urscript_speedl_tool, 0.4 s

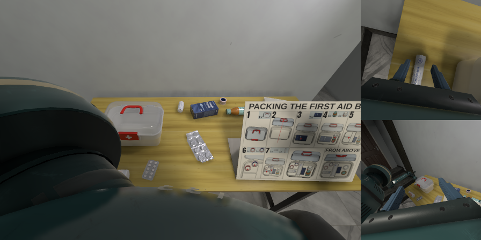R 306 119 173, -82 14 55, 56 8 82, 88. L -425 553 470, 0 91 42, 100 0 0, 54. Base. Head 38 48. Camera 1352, 0 74 67, 100 0 0

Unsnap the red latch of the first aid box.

speedl(in_tool([-0.037, 0.069, 0.041, -0.62, -0.10, 0.30]), a=5) # right
rq_move(51) # right
speedl(in_tool([0.064, 0.054, -0.166, -0.30, 0.11, 0.48]), a=5) # left
rq_move(209) # left
set_base([0.000, 0.000, 0.000])
set_head([0.00, 0.00])
